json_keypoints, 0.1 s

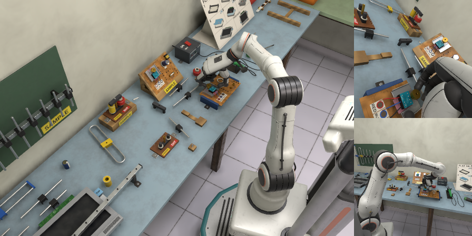R 416 -431 58, 0 0 -100, 96 26 0, 31, tips 23 31 156, 23 104 158, 9 61 105, -14 57 94, -30 56 85. Base. Camera 248 737 1257, 18 -60 -78, -96 -29 1
{"arm": {"points": [416.6, -431.4, 178.2, 392.0, -437.6, 58.2, 440.9, -424.3, 58.2], "thumb": [22.9, 30.6, 156.4], "index": [22.6, 103.7, 158.1], "middle": [9.2, 61.5, 104.9], "ring": [-13.9, 57.3, 94.1], "little": [-30.0, 55.7, 84.5]}, "base": [0.0, 0.0, 0.000]}

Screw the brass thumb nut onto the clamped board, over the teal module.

{"arm": {"points": [418.4, -430.5, 178.4, 396.8, -436.1, 58.4, 440.0, -424.3, 58.4], "thumb": [23.8, 35.6, 154.4], "index": [22.7, 101.8, 157.2], "middle": [9.2, 62.0, 104.3], "ring": [-13.9, 57.3, 94.3], "little": [-29.6, 56.1, 84.1]}, "base": [0.2, -0.3, 0.000]}
